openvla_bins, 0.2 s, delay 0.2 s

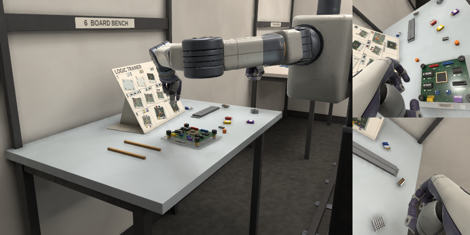R 393 -183 1663, 0 96 26, -75 -17 64, 0, tips 17 41 104, 19 51 106, 6 44 66, -10 42 59, -22 41 53. L -1 -53 1226, 4 95 31, -21 31 -93, 22, tips 17 -21 107, 17 -73 108, 6 -44 74, -10 -40 66, -22 -39 60. Base. Camera 433, 0 -96 -27

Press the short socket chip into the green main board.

128 128 128 128 128 128 0 128 126 129 127 131 130 128 128 128 128 128 128 128 128 128 153 132 150 127 102 122 60 128 128 128 128 128 128 128 128 128 128 128 128 128 128 128 128 128 128
